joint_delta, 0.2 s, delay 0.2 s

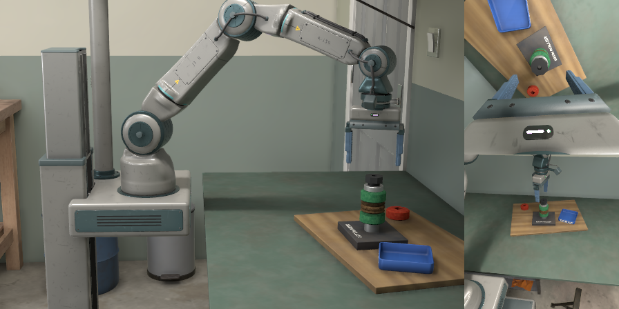R joints 13 36 -18 77 11 69 76, 599 -243 204, 1 0 -100, -95 31 -1, 100. Torso joints 480. Base. Camera 194 -1747 549, 5 98 -22, 100 -5 0

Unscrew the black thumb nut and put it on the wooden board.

R512520503510505471481460 B500500500
